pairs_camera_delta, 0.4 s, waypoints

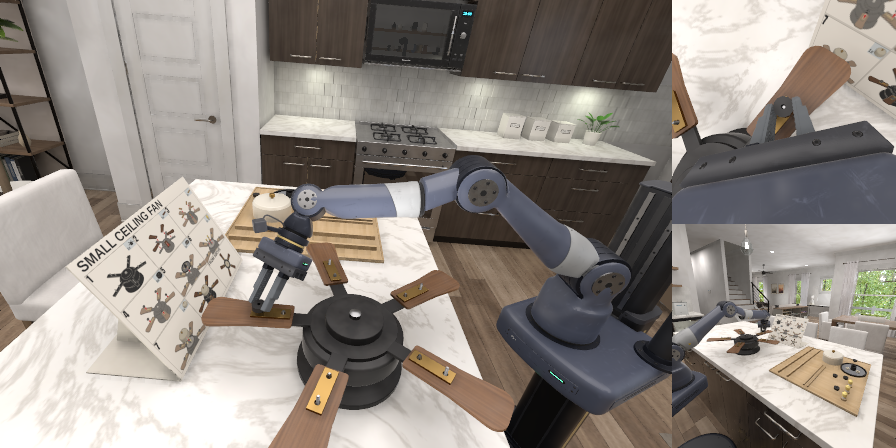R -151 157 675, -43 90 -11, -80 -32 51, 26. Base. Camera 614, 7 -88 -47

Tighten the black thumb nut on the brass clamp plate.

position x=+3 y=+3 z=-2 rotation rx=-1.9 ry=+32.5 rz=+17.2 grip=-8 | base forward=+0 left=+0 turn_left=+0.0
